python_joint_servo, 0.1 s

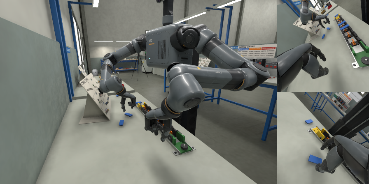R joints 55 42 -86 95 -84 86 55, 303 -79 57, 0 -1 -100, -99 -11 0, 33, tips 17 12 123, 27 80 125, 6 44 75, -13 41 66. L joints -16 53 10 116 92 -84 -70, 385 353 120, 1 -4 -100, -16 99 -4, 12, tips 17 -26 123, 25 -66 125, 6 -44 75, -13 -40 67. Torso joints 790. Base. Camera 657 702 410, -47 -84 -27, -87 49 -3
right.servo_j([0.964, 0.732, -1.497, 1.650, -1.470, 1.504, 0.957])
right.gripper.move(0.033)
right.move_thumb(0.017, 0.012, 0.123)
right.move_index(0.027, 0.080, 0.125)
right.move_middle(0.006, 0.044, 0.075)
right.move_ring(-0.013, 0.041, 0.066)
left.servo_j([-0.275, 0.931, 0.172, 2.025, 1.604, -1.463, -1.217])
left.gripper.move(0.012)
left.move_thumb(0.017, -0.026, 0.123)
left.move_index(0.025, -0.066, 0.125)
left.move_middle(0.006, -0.044, 0.075)
left.move_ring(-0.013, -0.040, 0.067)
torso.move(0.790)
base.move(0.000, 0.000, 0.000)

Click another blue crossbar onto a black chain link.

right.servo_j([0.944, 0.706, -1.508, 1.596, -1.482, 1.485, 0.921])
right.gripper.move(0.026)
right.move_thumb(0.017, 0.017, 0.123)
right.move_index(0.026, 0.075, 0.125)
right.move_middle(0.006, 0.044, 0.074)
left.move_middle(0.006, -0.043, 0.075)
left.move_ring(-0.013, -0.040, 0.066)
base.move(0.000, 0.000, -0.001)
